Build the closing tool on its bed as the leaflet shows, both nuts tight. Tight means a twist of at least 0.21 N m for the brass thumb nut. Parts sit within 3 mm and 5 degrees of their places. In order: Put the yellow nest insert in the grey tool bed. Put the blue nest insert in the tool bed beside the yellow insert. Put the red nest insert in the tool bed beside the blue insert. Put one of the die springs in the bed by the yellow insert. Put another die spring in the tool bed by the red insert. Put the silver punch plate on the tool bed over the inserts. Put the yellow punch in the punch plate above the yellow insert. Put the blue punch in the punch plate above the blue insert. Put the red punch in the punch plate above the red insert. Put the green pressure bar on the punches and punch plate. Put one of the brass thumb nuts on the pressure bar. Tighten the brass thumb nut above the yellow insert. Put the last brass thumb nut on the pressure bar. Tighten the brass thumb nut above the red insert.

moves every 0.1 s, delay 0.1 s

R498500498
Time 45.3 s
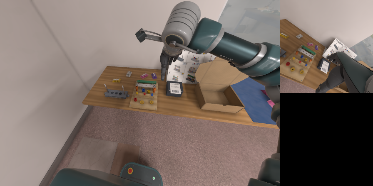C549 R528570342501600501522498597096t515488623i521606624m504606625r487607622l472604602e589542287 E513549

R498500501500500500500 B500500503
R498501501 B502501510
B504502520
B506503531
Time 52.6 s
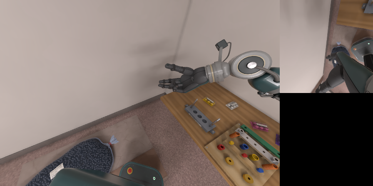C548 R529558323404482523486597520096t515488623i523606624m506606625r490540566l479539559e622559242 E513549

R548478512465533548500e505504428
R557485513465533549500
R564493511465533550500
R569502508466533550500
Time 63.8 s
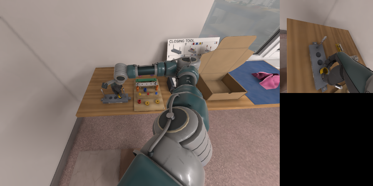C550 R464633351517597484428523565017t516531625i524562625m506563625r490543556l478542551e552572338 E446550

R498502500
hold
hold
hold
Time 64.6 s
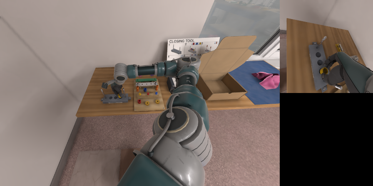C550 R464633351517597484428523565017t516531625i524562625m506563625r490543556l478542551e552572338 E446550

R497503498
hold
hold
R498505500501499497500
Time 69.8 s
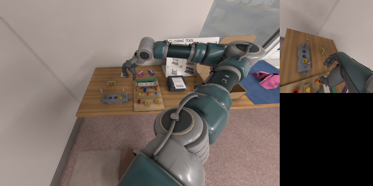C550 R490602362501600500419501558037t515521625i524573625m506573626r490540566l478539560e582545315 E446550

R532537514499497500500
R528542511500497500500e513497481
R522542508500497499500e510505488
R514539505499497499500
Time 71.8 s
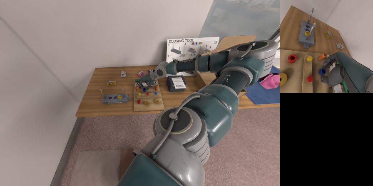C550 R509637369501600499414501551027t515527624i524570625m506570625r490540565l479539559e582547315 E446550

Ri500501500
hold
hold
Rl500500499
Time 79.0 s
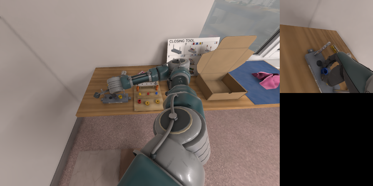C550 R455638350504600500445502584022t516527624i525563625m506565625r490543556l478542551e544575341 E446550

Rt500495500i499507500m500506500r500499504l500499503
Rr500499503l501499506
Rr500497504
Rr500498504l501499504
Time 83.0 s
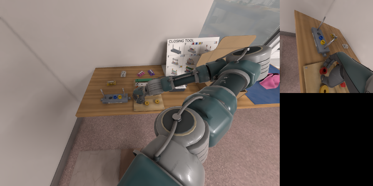C550 R498639341501600500425501567029t515526624i524570625m506570625r490540566l479539559e583550314 E446550

R497503499m500501500
Rt500499500
Rr501500500
hold
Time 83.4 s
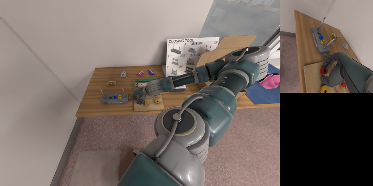C550 R498639342500600500426500567032t515524625i524571626m506571625r490540566l478539560e583550314 E446550

hold
Rt500505500i500493499m500495500
hold
Rt500505500i500494500m500495500
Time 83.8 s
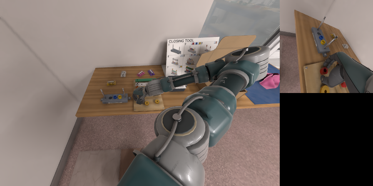C550 R498639342500600500426500567027t515526624i524567625m506568625r490541566l479539560e583550314 E446550

Rt500505500i500495500m500495500
Ri500495500m500495500
Rt500501500i500499500m500499500
Rt501506498i499497499m500498499l500500499
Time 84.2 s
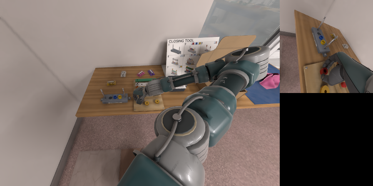C550 R498639342500600500426500567020t515528625i524562626m506564626r491541566l479539560e583550314 E446550

Rt501512496i499495498m500496497r500500497l501500497
Rt502516495i499493497m500494497
Rt501514496r500500497l501501497
R497496498500501500500i499493498m499493497r499500497l501500497
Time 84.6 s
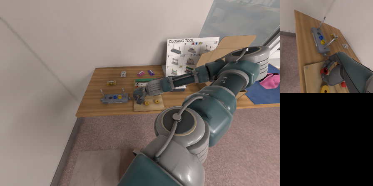C550 R498639342500600500426500567017t515530624i524562625m507564625r491540563l479539557e583550314 E446550

R496484498500503500500l500500498
R493470499501505501500r500500497l500500498
R488458500502508501500e516488475
R479454500503510501500t501514496m500493498r500501497l500501498
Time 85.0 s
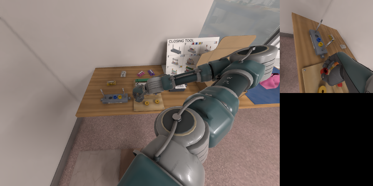C550 R497629342499600502430498571017t515530624i524561625m506564625r490540560l479540554e586548311 E446550

R469457501503511502500
R459465504503511502500
R451474506503511501500r500501498l500501498
R446486507503512501500
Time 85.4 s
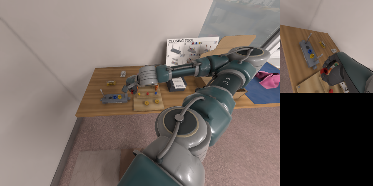C550 R484610344496600507442492581017t515531624i524561625m506564625r490541558l478540553e574555324 E446550

R443497508504512501500
R444508507504511501500r499501499
R447517507504511502500
R453527506504511502500e466514513
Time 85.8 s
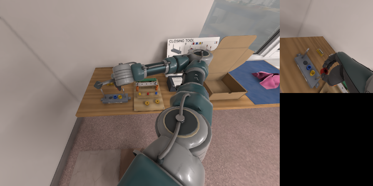C550 R463610347496599513457487589017t515531624i524561625m506564625r490542556l478541551e548567341 E446550

R460537506504511502500
R469541504504511502500
R480542502503510502500
R489534501503507502500
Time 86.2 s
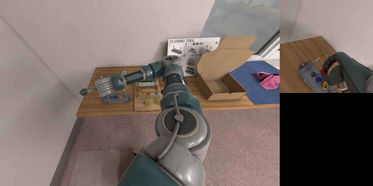C550 R448624349496598519472481594017t515531624i524561625m506564625r490542556l478541551e530577343 E446550

R495523500502504501500
R498513499
hold
hold
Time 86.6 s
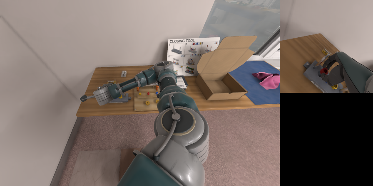C550 R447633349495598521478478595017t515531624i524561625m506564625r489542556l478541551e528580343 E446550

hold
R498502500
hold
Rt500513496m500492497r500501500
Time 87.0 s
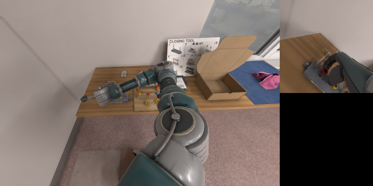C550 R447633350495598521478478595017t515531624i524561625m506564625r490542556l478541551e528580343 E446550

hold
hold
R496505500501501498500
R495508499501501496500
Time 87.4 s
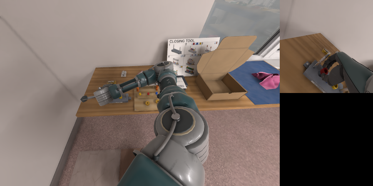C550 R447633350495598521478478595017t515531624i524561625m506564625r490543556l478541551e527581343 E446550

R495510499
R497508500
R499505499500500499500
R499503497499500499500
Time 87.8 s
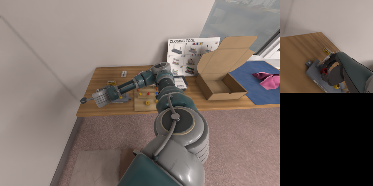C550 R446636349499598522478478595017t515531624i524561625m506564625r490543556l478541551e525582343 E446550

R498502497494500499500
R498502499489500498500
R498502501487500497500
R497503502487500497500
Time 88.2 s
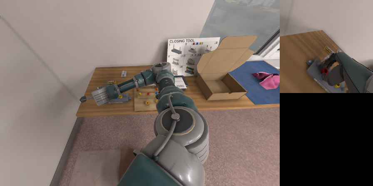C550 R446636349501599512478488597016t515531624i524561625m506564625r490543556l478541551e526581343 E446550

R498505502491500497500
R498506502494500498500
R498506501
R498505501
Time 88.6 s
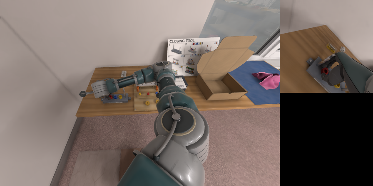C550 R446637350504600501478500597016t515531624i524561625m506564625r490543556l478541551e526580343 E446550

hold
hold
hold
hold
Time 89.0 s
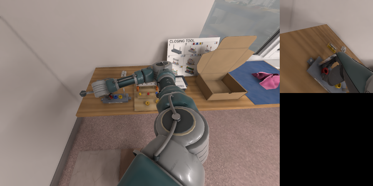C550 R446638350504600501477500597016t515531624i524561625m506564625r490543556l478541551e526580343 E446550

hold
R499503500
hold
hold
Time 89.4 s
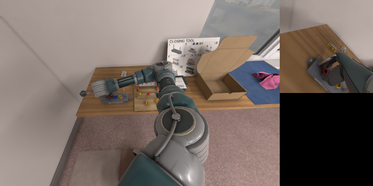C550 R446638350504600501477500597016t515531624i524561625m506564625r490543556l478541551e526580343 E446550

Rt500509498i499496499m500493497
Rt500503499i500499499m500498499
Rt500499500i500501500m500501500
Rt500499500i500501500m500501500
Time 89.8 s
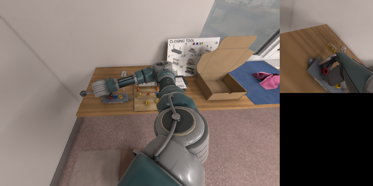C550 R446638350504600501477500597018t514530624i524561625m506565625r490543556l478541551e526580343 E446550

Rt500498500i500502500m500502500
R498502500t500498500i500502500m500502500
Rt500494500i500508500m500506500r500499501l500499501
Rt500493500i500512500m500506500r500500503l501498503
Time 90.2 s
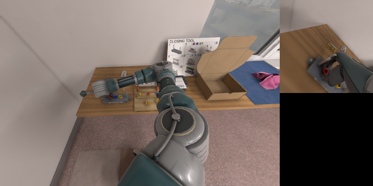C550 R446638350505600501477500597022t514528624i524563625m506567625r490543556l478541551e526580343 E446550

Ri499512500r500499504l501498505
Ri499509500r500499503
Rt501499500r500497504
Ri500501501r500498504l500500502
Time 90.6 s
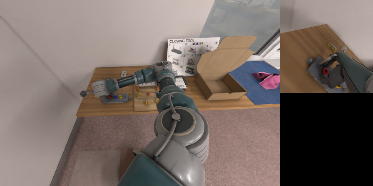C550 R446638350504600501477500597038t514522624i523577625m506573625r490542560l479539556e526580343 E446550

Ri500497501r500499505
Ri501495500r500500502l500500502
Rr500500502
R499500500i500496500l501500502
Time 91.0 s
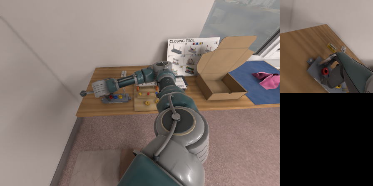C550 R446638350504600501478500597037t515521624i524574625m506573625r490540565l478539558e526580343 E446550

R499489500500499500500i500498500e519486501
R500476500i500499500e522480502
R506463502500498500500i500501500
R515456504499497500500
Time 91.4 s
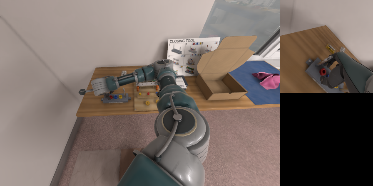C550 R447631350504600501476500597036t515521624i524571625m506573625r490540566l479539559e528575344 E446550

R528457507499496500500
R537464509500496501500
R544473510500496501500
R547481511499496500500
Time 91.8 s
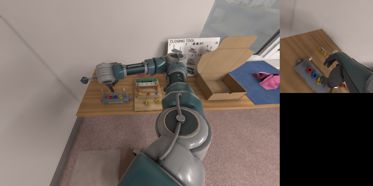C550 R460613353503600501471500596036t515521624i524572625m506573625r490540566l479539559e547566341 E446550

R549488512499496500500
R550493513500496500500
R551496513500496500500
R552500512499496500500
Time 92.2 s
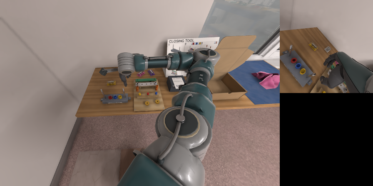C550 R481608359502600501465500594036t515521624i524572625m506573625r490540566l479539559e570557328 E446550

R551504512499496500500e557475441
R551507512500496500500
R551510513500496500500
R551513513500496500500
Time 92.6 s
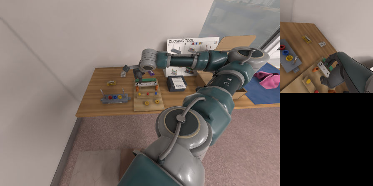C550 R504610364501600500460500592036t515521624i524572625m506573625r490540566l479539559e587549309 E446550

R549516512499497500500
R546519511499497500500e518489461
R539522509499496500500e513495471
R529523507
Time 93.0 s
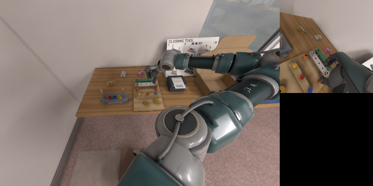C550 R525616370500600500455500589036t515521624i524572625m506573625r490540566l479539559e593544296 E446550

R515521503500498500500
R503517499
R497510498499499499500
hold
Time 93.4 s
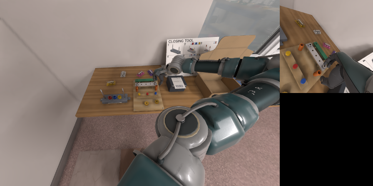C550 R532623371500600500453500588036t515521624i524572625m506573625r490540566l479539559e594545294 E446550

hold
R495503497
hold
hold
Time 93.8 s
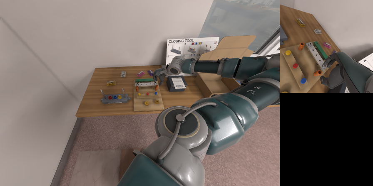C550 R532623372500600500453500588036t515521624i524572625m506573625r490540566l479539559e594545294 E446550

hold
R494511496t500504500i500495500m500495500
R493520494
R493523494
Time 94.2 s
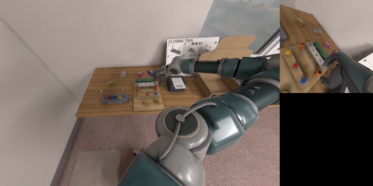C550 R531625371500600500453500588032t515523624i524570625m506570625r490540566l479539559e594546295 E446550

R494522495t500503500
R495518496t500500501
R495514497t500501500i500498500m500498500
R495508497i500501500m501500500
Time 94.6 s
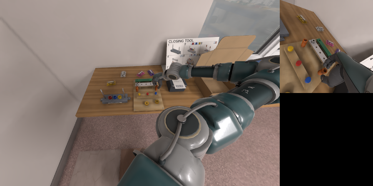C550 R531632370500600500453500588027t515525624i524567625m506568625r490540566l479539559e593548297 E446550

Ri500501500
Ri500501500m500501500
hold
hold
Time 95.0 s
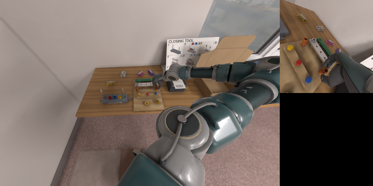C550 R531633371500600500453500588026t515526624i524568625m506568625r490540566l479539559e593549297 E446550

hold
hold
Rt500504500i500495500m500495500
hold
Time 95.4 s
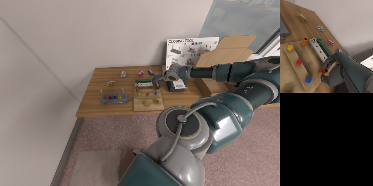C550 R531633371500600500453500588026t515526624i524568625m506568625r490540566l479539559e593549297 E446550

Ri500495500m500495500
Rt499503500i500495500m500495500
Rt499503500i500495500m500495500
R495504496t500500501i500495500m500499500
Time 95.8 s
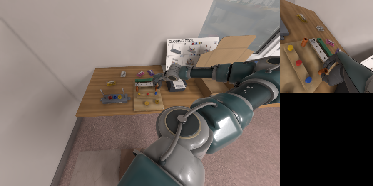C550 R531633371500600500453500588016t515530624i524561626m506562626r490540566l479539559e593549297 E446550

Ri500499500m500498499
Rt501506498i499498499m500496498r500500499l500500499
Rt501512496i499496498m500494497r500500497l500500498
R496504497t501515495i499494497m500492497l501500497
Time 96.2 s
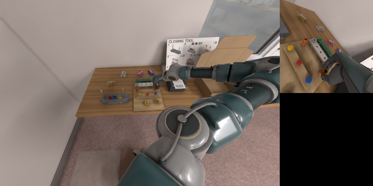C550 R531633370500600500453500588014t515531624i524559626m506561625r490540566l479539559e593549297 E446550

R496497497t501513496i499493498r500500497
R495485497r500500497l501501497e501490493
R493473496t500508498i499496499m500495498r500500497e503488488
R489465495r500500497l500500498e503487487
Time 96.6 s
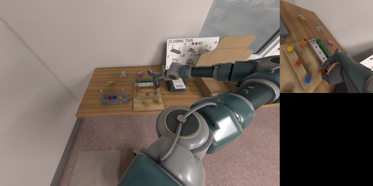C550 R531628370500600500453500588012t516532624i524558625m507560625r490540562l479540555e594546295 E446550

R480463493r500501497l500500498
R468465490t500510497m499494498l500500498
R457471487t500512496i499495498m499493497r500501498l500501498
R452477485t501513496r500501498
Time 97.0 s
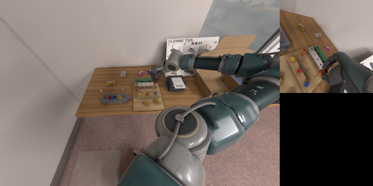C550 R522612368500600500453500588012t515532624i524558625m506560626r490540559l479540553e592543297 E446550

R449482484l500501499
R448485484r500501499l500501499
R448488484
R448490484e484513524
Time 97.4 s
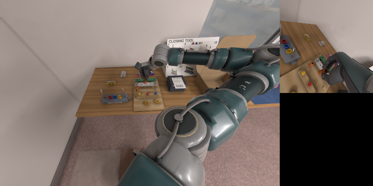C550 R503604361500600500453500588012t515532624i524558625m506560625r490541557l478541551e585547311 E446550

R447492484r499501499
R447495484
R451499485t500510497i499496499r500501499
R457503487t500508498i499497499m500495498
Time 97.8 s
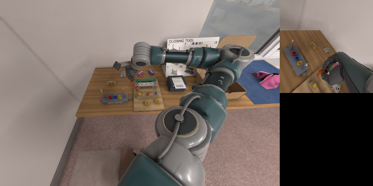C550 R483600355500600499453501588012t515532624i524558625m506560625r490542556l478541551e570556328 E446550

R469506491
R483509495
R493508497
hold
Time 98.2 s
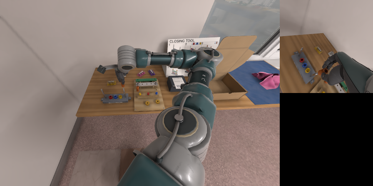C550 R474602352501600499453501588013t515532624i524559625m506560625r490543556l478541551e564560334 E446550

hold
R497502500
hold
hold
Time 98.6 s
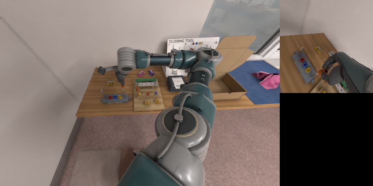C550 R473602352500600499453501588013t515532624i524559625m506560625r490543556l478541551e562560334 E446550

hold
hold
hold
hold
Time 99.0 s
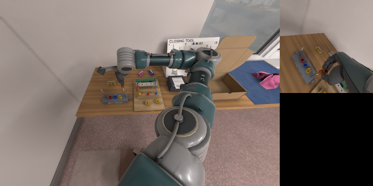C550 R473602352500600499453501588013t515532624i524559625m506560625r490543556l478541551e563560334 E446550

R497507500499500498500
R495512501498500496500
R495515501
R496515500
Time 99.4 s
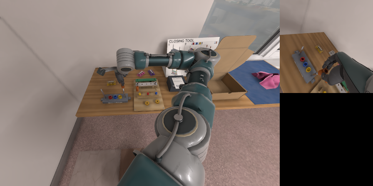C550 R472605352503600498453503588013t515532624i524559625m506560625r490543556l478541551e560561335 E446550

R498520499
R498527499
R498534499
R498537500
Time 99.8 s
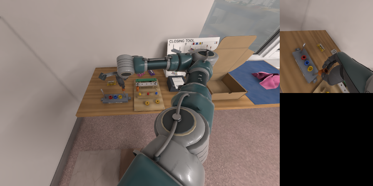C550 R473614352504600498453504588013t515532624i524559625m506560625r490543556l478541551e561562335 E446550

R497536500
R497531499
R498522499
R498514499
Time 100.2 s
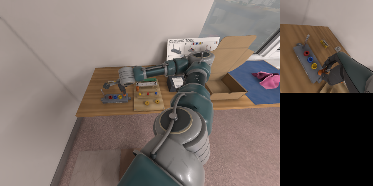C550 R472627352504600497453504588013t515532624i524558625m506560625r490543556l478541551e560565335 E446550

R498507500
hold
Rt499509497
hold
